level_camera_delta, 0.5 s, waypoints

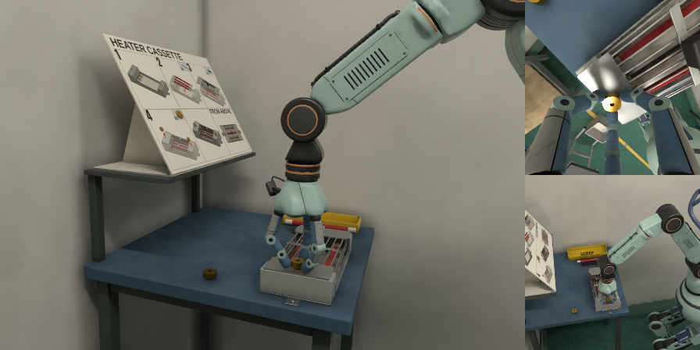R 73 277 664, 0 100 0, 100 0 8, 27, tips 0 -21 147, 19 11 147, -18 10 147. Base. Camera 345, 1 18 98, 100 -3 0

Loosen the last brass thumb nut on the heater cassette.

R500499500500420500481t500508497i491494496m511494494 B500500500
